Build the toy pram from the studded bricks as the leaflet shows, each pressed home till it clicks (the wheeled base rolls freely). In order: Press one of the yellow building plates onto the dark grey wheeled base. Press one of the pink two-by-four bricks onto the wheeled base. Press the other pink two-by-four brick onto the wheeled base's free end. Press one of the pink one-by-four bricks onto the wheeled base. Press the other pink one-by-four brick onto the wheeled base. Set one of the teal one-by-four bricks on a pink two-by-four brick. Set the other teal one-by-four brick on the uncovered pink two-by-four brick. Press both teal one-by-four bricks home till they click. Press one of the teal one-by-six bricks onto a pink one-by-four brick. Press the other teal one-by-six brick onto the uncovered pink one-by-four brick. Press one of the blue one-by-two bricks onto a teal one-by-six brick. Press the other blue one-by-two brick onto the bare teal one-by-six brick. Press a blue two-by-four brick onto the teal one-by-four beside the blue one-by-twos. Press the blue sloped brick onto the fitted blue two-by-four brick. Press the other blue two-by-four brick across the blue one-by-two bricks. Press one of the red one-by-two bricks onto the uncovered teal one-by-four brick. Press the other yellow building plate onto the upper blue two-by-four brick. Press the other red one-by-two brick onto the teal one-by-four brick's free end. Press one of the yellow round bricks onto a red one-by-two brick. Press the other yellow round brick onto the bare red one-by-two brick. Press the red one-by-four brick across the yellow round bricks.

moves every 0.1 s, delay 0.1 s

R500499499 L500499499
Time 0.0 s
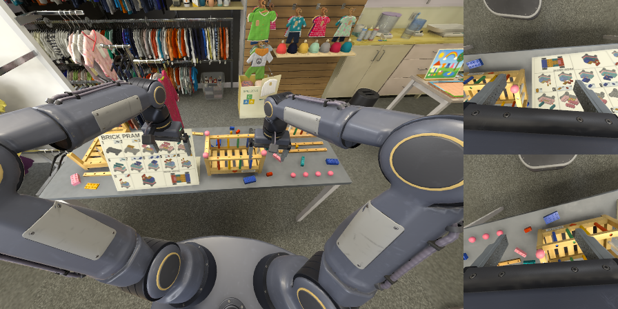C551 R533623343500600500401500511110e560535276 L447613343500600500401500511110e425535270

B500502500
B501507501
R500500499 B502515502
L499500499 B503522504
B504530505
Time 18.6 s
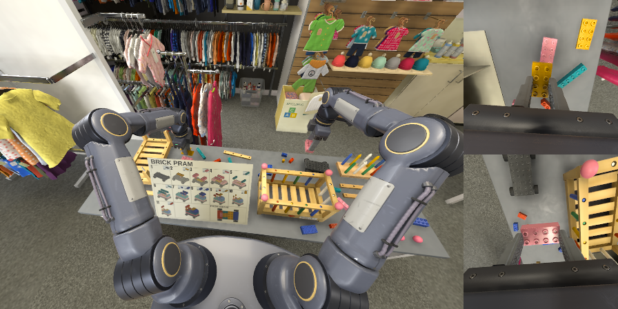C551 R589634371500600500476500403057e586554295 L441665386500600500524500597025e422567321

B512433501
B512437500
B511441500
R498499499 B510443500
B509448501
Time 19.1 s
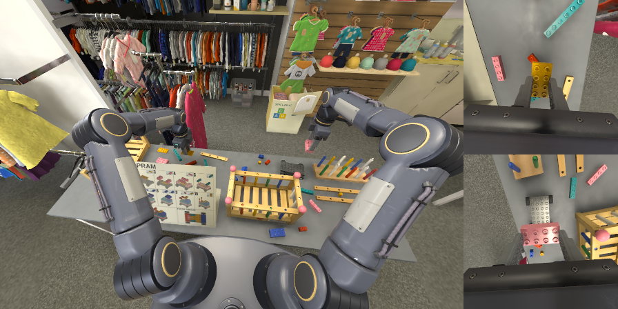C551 R589634371500600500476500403057e586554295 L441665386500600500524500597025e422567321

B509453500
B508459500
B506466500
B505472501
B504478500
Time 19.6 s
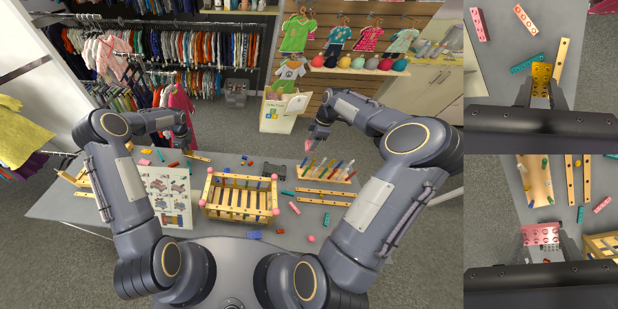C551 R589635371500600500476500403057e585554295 L440665386500600500524500597025e421567320

B503485500
B502491500
hold
hold
hold
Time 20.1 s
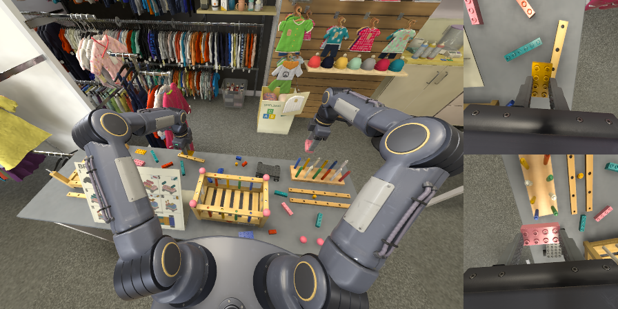C551 R589634371500600500476500403057e585554295 L441665386500600500524500597025e421567321

hold
hold
L509500498
L520500496
L536501494
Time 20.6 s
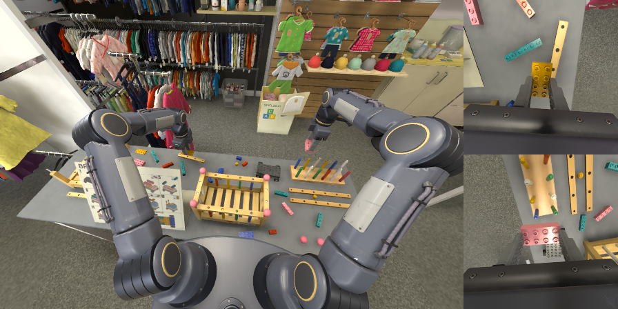C551 R589634371500600500476500403057e586554295 L441665386500600500524500597025e422567321

L549502492
L558503490
L563503489
L564503490
L563503490
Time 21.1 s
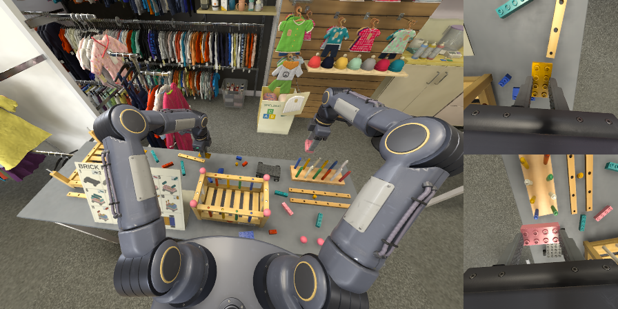C551 R589634371500600500476500403057e586554295 L467666382500600500524500597025e434566324

L563503490500501499500
L562503490
L564504490
L563504490
L564505490
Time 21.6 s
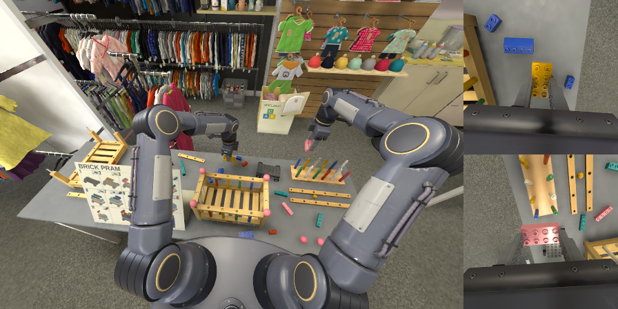C551 R589634371500600500476500403057e586554295 L497668378500600500525500597025e454569329

L564506490
L563508490
L562510490501501500500
L558513490
L551515491
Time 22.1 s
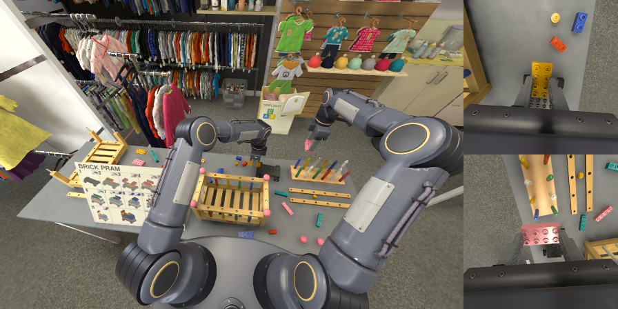C551 R589634371500600500476500403057e585554295 L533672372500600500525500597025e478579329

L538515493
L524511496
L511506498
hold
hold
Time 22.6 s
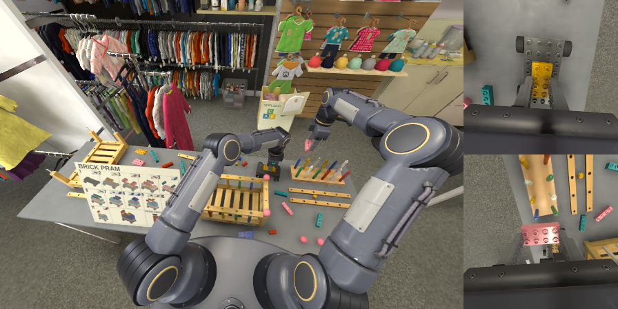C551 R589634371500600500476500403057e585554295 L551679370500600500525500597025e492590327

hold
hold
hold
L497499500
hold
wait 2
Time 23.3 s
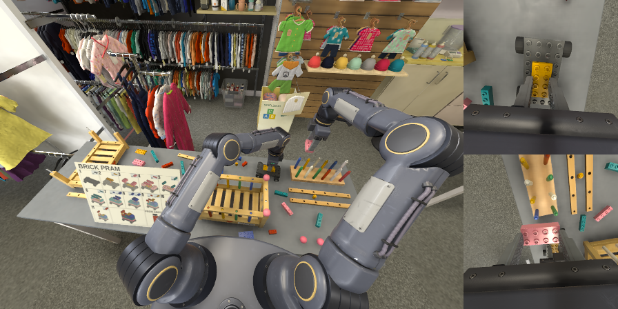C551 R589634371500600500476500403057e585554295 L551679370500600500525500597025e492590327

L498501499
L497503499499500500500
L497504499
L499503499
L500501500
L499501501
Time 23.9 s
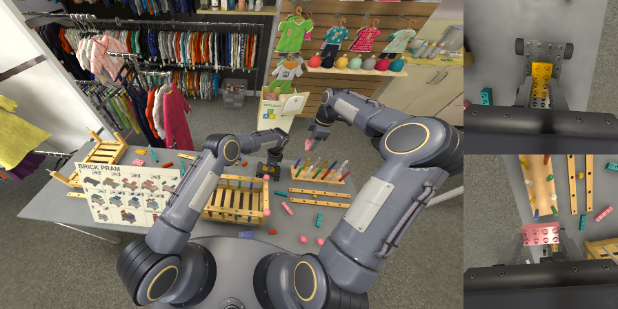C551 R589634371500600500476500403057e585554295 L550681370500600499525501597025e492591327

hold
L499500499
L499500499
hold
hold
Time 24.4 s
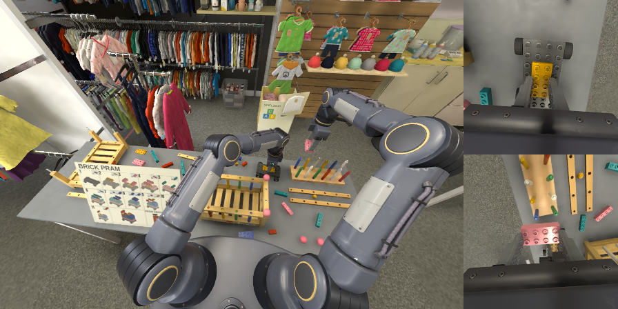C551 R589634371500600500476500403057e585554295 L550681370500600499525501597025e492592327

hold
hold
L499501499
L499504499
L499508499
L498511499
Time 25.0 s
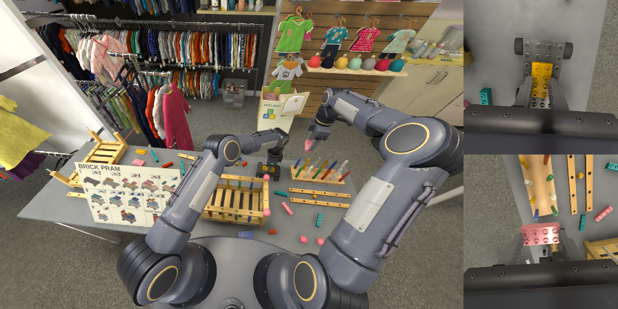C551 R589634371500600500476500403057e585554296 L550681370500600499525501597025e492592328

L498514499
L498514499
hold
hold
hold
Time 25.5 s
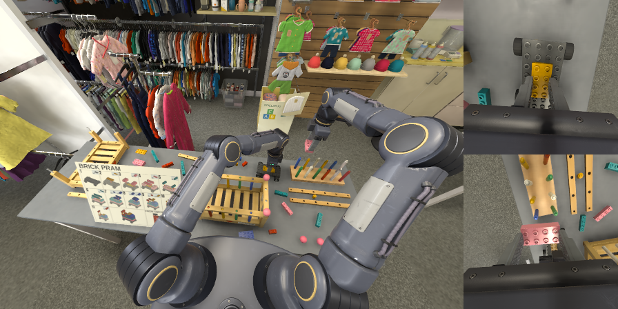C551 R589635371500600500476500403057e586554296 L551682371500600499525501597025e493593328

L498506499500500501510
L498502499
L498500499
L498498499
L499497499
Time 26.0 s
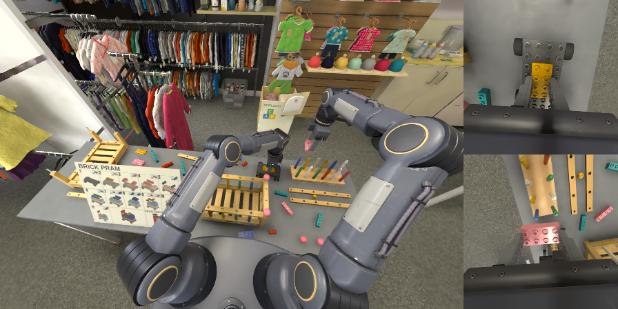C551 R589634371500600500476500403057e585554296 L551682370500600499525501597033e493593328

L499493499
L496487499
L491482500500500500503
L477477502
L462476504
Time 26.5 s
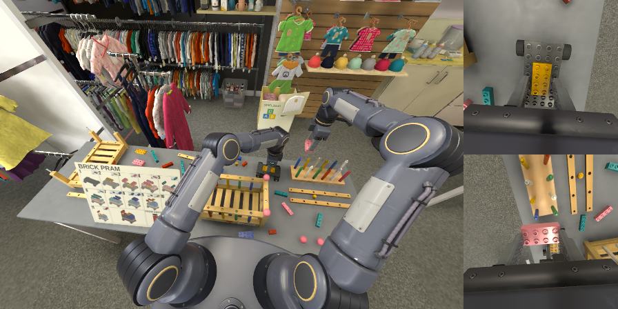C551 R589634371500600500476500403057e585554295 L550679370499600499525501597038e491589327

L448479506e456471507
L441485507
L438489508
L437491508500500500500
L438493507
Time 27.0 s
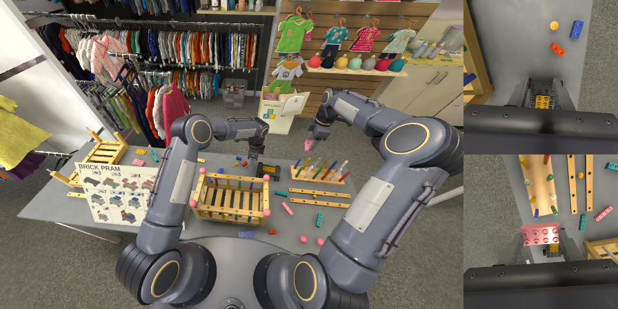C551 R589635371500600500476500403057e585554295 L527669373499600500525501597038e470575329

L437494507
L436495508
L438497507
L439499507
L439500507500500500500
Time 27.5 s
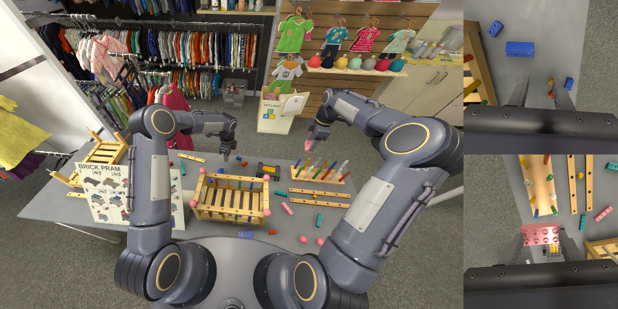C551 R589635371500600500476500403057e586554295 L491666379500600500525500597038e448567327

L438501508
L438503508
L437504508
L438506507
L437507508
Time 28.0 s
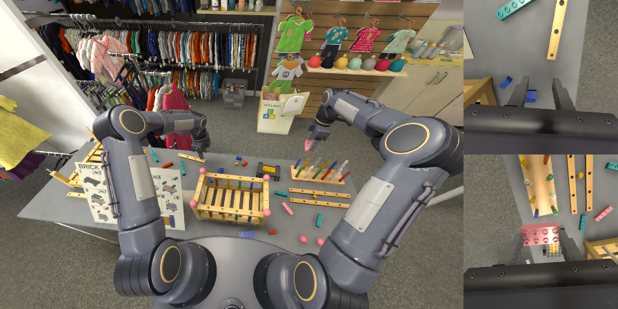C551 R589635371500600500476500403057e586554295 L463667383500600500525500597038e430567324

L439510507
L444512507
L449514506
L462514504
L477512502
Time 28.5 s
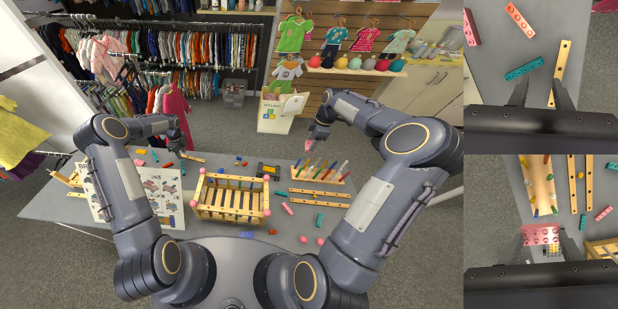C551 R589635371500600500476500403057e586554295 L429673387500600499525501597038e417573322

L490507501
hold
hold
hold
hold
hold
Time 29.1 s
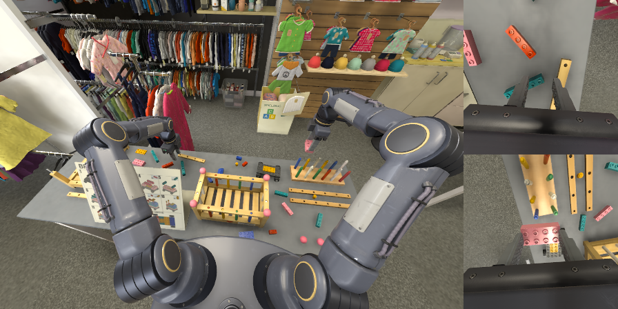C551 R589635371500600500476500403057e586554295 L423677388500600500525501597038e415576323

L501499498
hold
L501499499
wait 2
B500501500
B498509497
B496520494
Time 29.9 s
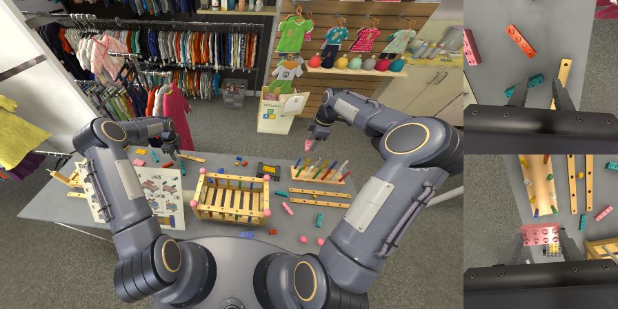C551 R589635371500600500476500403057e586554295 L423677388500600500525501597038e415576323

B494527492
B495521494
hold
hold
hold
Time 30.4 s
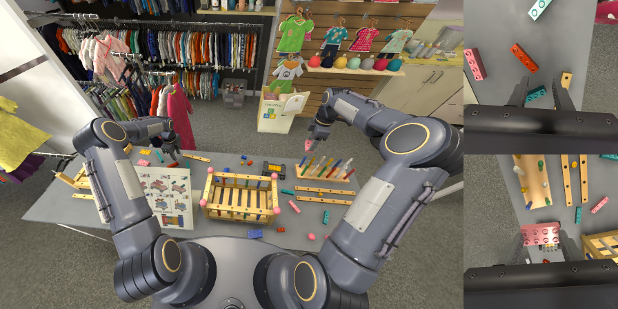C551 R590634371501600500476500403057e587554295 L424677388500600500525500597038e416576323

hold
hold
hold
hold
hold
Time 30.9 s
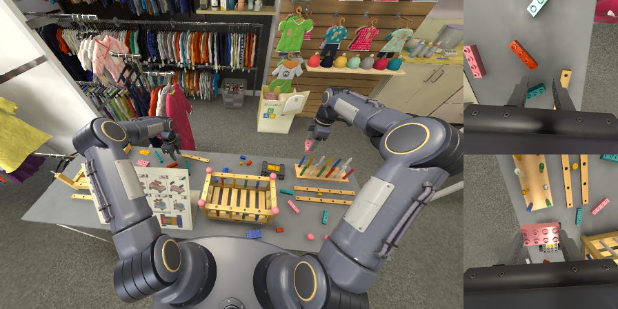C551 R589634371500600500476500403057e586554295 L423677388500600500525501597038e415576323

R496507498 L493499498
R491516498 L483498498
R483530498 L469498497
R477541497 L458497496500501500500
R474549496 L449498496
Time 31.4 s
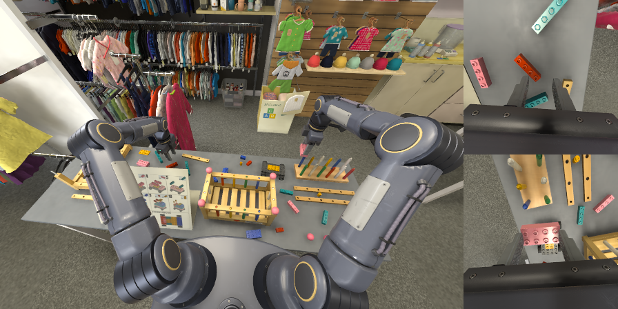C551 R584644371500600499476499403057e585555297 L414676388500600499525501597038e412576321

R472553496 L444498496500501500500
R473552497 L443501495500501500500
R476547497 L444504495
R484535497 L448507495501501500500
R490525498501499500500 L453508495
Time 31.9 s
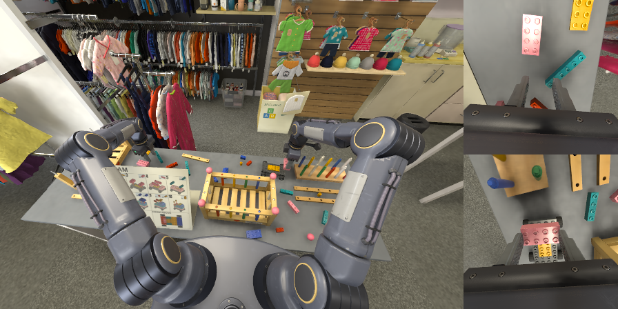C551 R571670369500600499476499403057e582563306 L386677386500600499527501596038e402582317

R495511499 L466508496500501500500
R498503499 L479506498
L490502499
L497500499
hold
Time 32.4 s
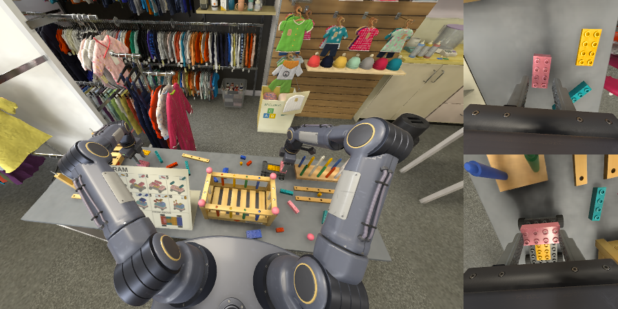C551 R569674369500600500477500403057e581565309 L373681385500600499528501596038e397591317

hold
hold
R501500499
R502500499 L501498499
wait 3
R501504499 L500505499
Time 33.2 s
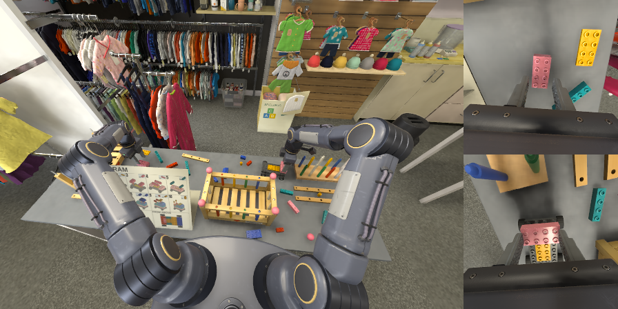C551 R570674369500600500477500403057e581566309 L373681385500600499528501596038e397591317

R502508498499500500500 L498511499
R502508498 L498514499
R501504499 L499512499501500500475
R500502499 L499507499
R499501499
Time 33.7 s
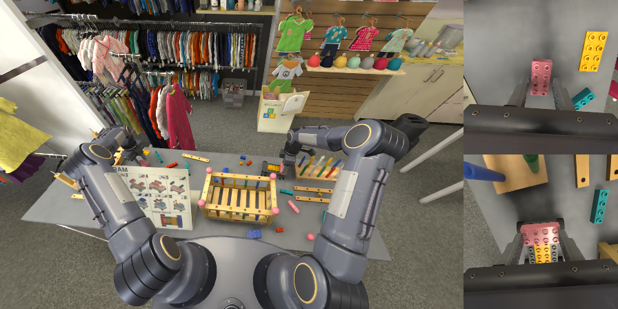C551 R570677369500600499477499403057e581567310 L372686385500600500528500596038e397594318

R499501499
R500501500
hold
R501501500
hold
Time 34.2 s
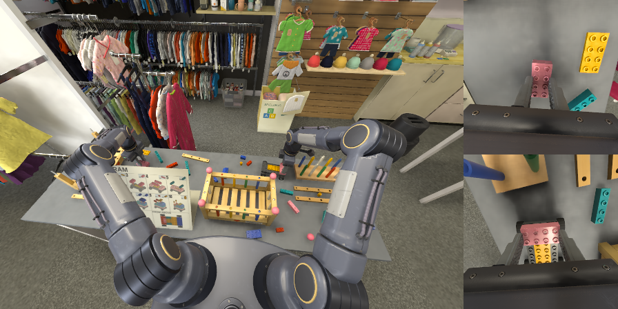C551 R569678369500600499477499403057e581568311 L372687385500600500528500596025e396595318

hold
hold
R501504499
R501508499
R501511499
R501514499
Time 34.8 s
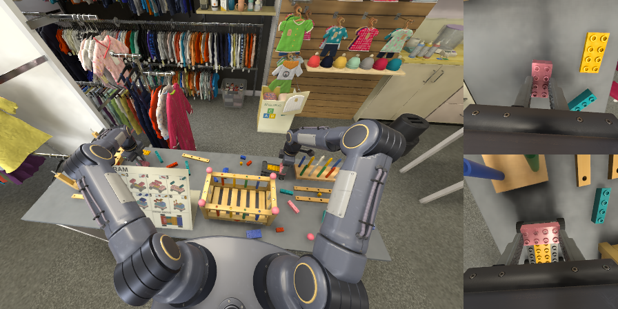C551 R570678370500600499477499403057e581568312 L372687385500600500528500596025e397595318

R502514499 L501499500
R502511499
hold
hold
hold
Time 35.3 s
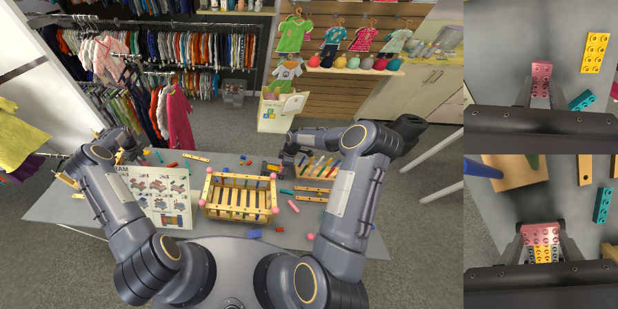C551 R569679370500600499477499403057e581569313 L372687386500600500528500596025e397596319

hold
R502507499500500500510 L501490499
R501503499 L503480499
R501500499 L511471499500497501500
R501499499 L521467498499495500500
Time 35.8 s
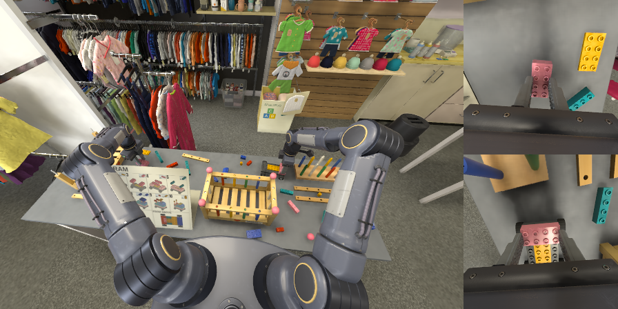C551 R569679370500600499477499403057e581569312 L372683386500600500528500596025e397593318

R501497499 L536472497500491500500
R501493498500501500500 L550480496500487500500
R500487496 L561486495500484500500
R501481493500503500460 L562490496500484500500
R502469483500508500460 L563492496500483500500
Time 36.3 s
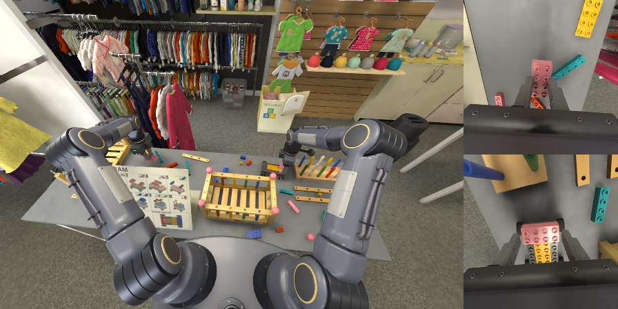C551 R569677369500600499476499403067e580567311 L389672384499600500513500599025e404576315

R504462471500513500460 L561493496500483499500
R505463458501518500460 L562493495500483499500
R506471448500523500473 L562494495500484500500
R507483440500527500500 L564495496500484500500
R507498439500529500500 L562496496500483500500e527494509
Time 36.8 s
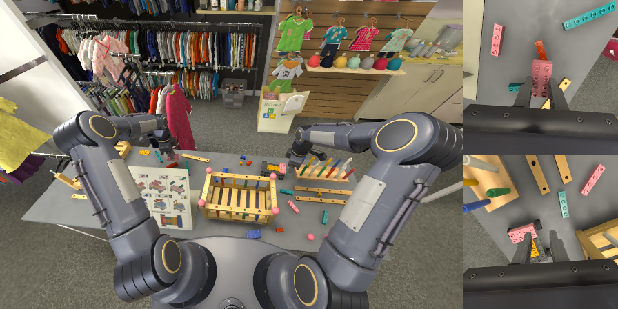C551 R570661356500600500456500410028e581550294 L421668382500600500483500599025e418565317

R506515442500527500500 L563497496500483500500
R506529450499523500500 L562498496500483500500
R505540460499518500500 L564499497500483499500
R503543470500513500500 L562500496500483499500
R502536480500509500500 L563500496500483500500
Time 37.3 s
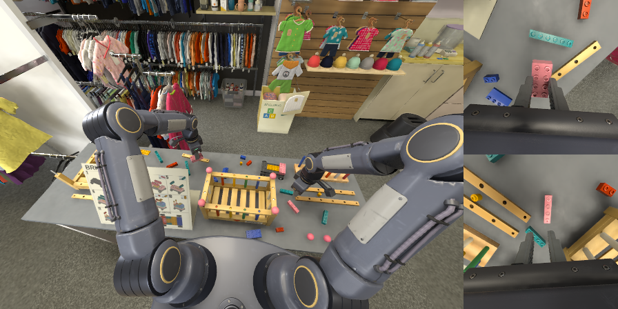C551 R574669326500600500419500442022e580544285 L456667381500600500452500588025e433562321

R501525488500505500500 L562500496500483500500
R501512494 L561500496500484500500
L562501496500483500500
L563501495500483500500
L562501496500483499500
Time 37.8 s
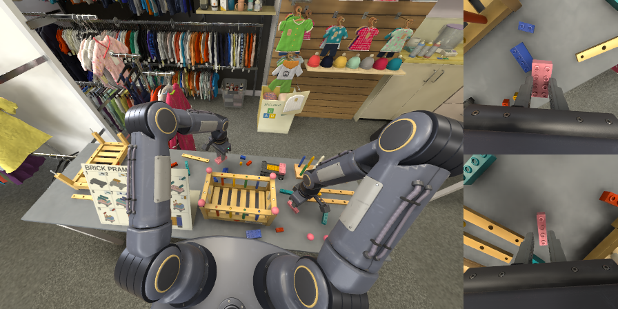C551 R574681320500600500414500449022e579549293 L489668379499600500428500569025e454564325

L560501496500484499500
L562501496500484499500
L562501496501483500500
L561501496501483500500
L557502496500484500500
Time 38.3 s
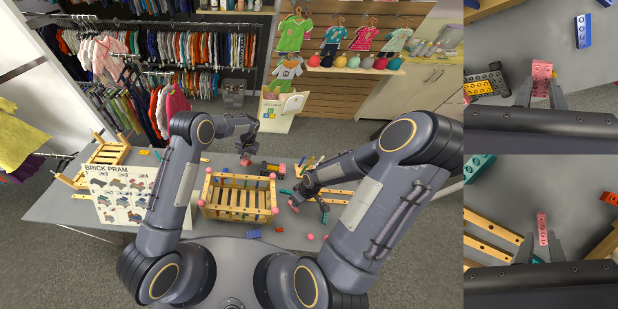C551 R574681320500600500414500449022e579549293 L521668377500600499411500545025e477571325

L550503497500486500500
L538505497501490499500
L525505497501494499500
L511502499500497499500
hold
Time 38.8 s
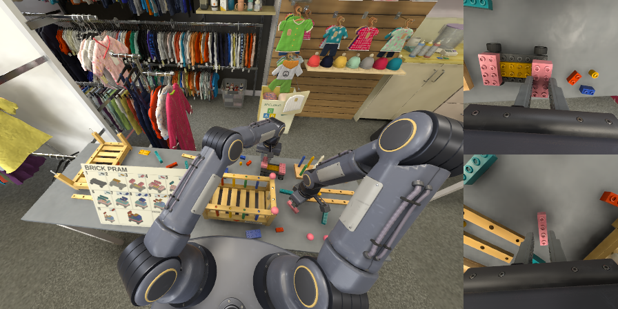C551 R574681320500600500414500449022e578549293 L545671375500600500403500524025e494583323

hold
hold
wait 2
R498500500 L498500499
L497500499
hold
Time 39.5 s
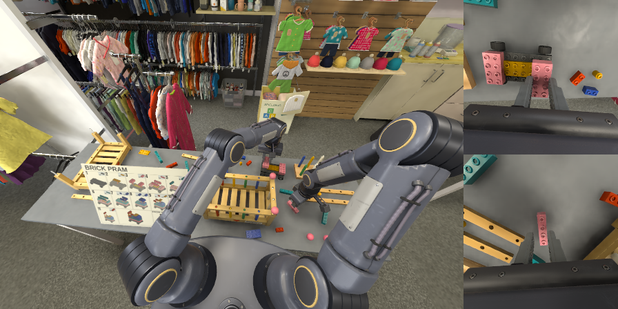C551 R574681320500600500414500449022e578549293 L546671375500600500403500523025e495584323

R498499499
hold
R499499499
R499502499 L498502499500500501500
R498507499 L496507498
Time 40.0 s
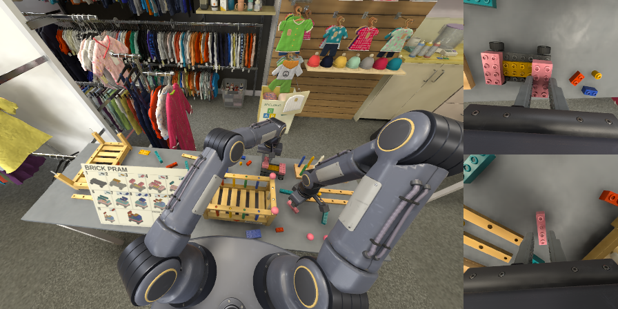C551 R573681320500600500414500449022e578549293 L545671375500600500403500523025e494583323

R497511499 L496511498
R497513499500501500500 L496512499501499500500
R498511499500501500478 L498511499
L499507499
R500500499 L500503499
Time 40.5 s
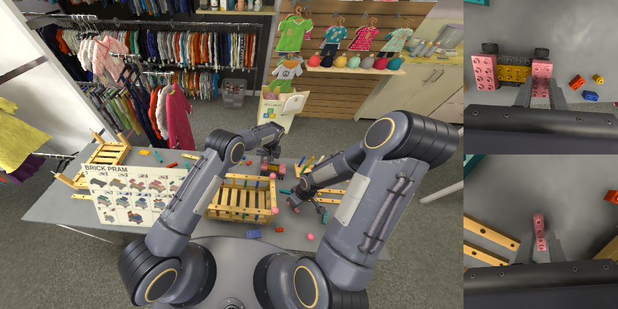C551 R573686320500600500414500450022e577552298 L544676375499600500403499523025e495585323

R500499498 L501501499
hold
L500500499
L500500500
L500501500
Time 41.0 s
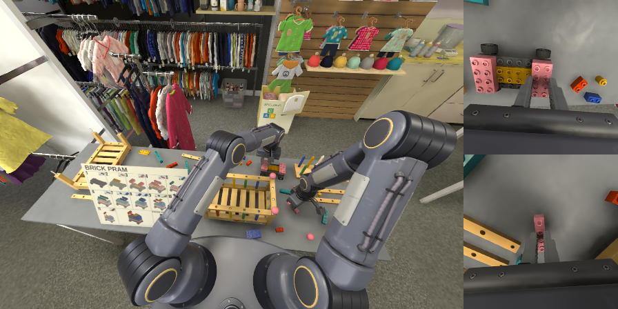C551 R573687320500600500414500449009e577553299 L545678375499600500403499523025e495586323

L499501500
hold
hold
hold
hold
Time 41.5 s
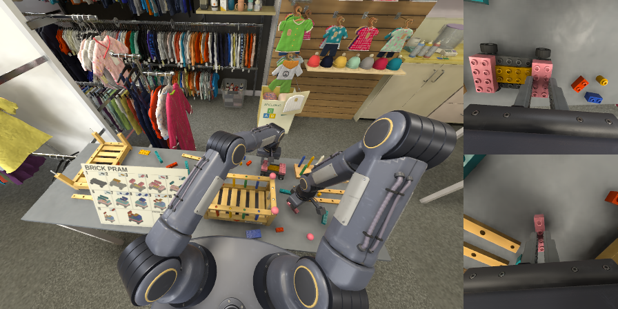C551 R573687320500600500414500449009e577553299 L545678375499600500403499523025e496587324

L499504499
L499508499
L499511499
L498514499
L497514499
